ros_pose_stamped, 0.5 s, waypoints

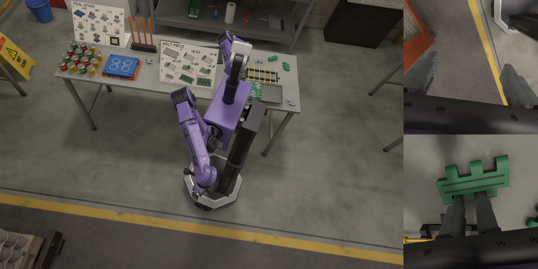R 123 -723 17, 0 0 -100, 45 -90 0, 20. L -7 472 356, 0 0 -100, -29 -96 0, 94. Base. Camera -76 850 1525, 14 -49 -86, -92 -38 7
right_pose: {position: {x: 0.1226, y: -0.7233, z: 0.0167}, orientation: {x: -0.973, y: -0.229, z: 0.000, w: 0.000}}
right_gripper: {position: 0.0201}
left_pose: {position: {x: -0.0072, y: 0.4723, z: 0.3555}, orientation: {x: -0.989, y: 0.149, z: 0.000, w: 0.000}}
left_gripper: {position: 0.0940}
base: {forward: 0.0000, left: 0.0000, turn_left: 0.000}

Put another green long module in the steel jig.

right_pose: {position: {x: 0.1226, y: -0.7229, z: 0.0511}, orientation: {x: -0.975, y: -0.222, z: 0.002, w: 0.002}}
right_gripper: {position: 0.0001}
left_pose: {position: {x: -0.0078, y: 0.4731, z: 0.3556}, orientation: {x: -0.989, y: 0.150, z: 0.001, w: -0.002}}
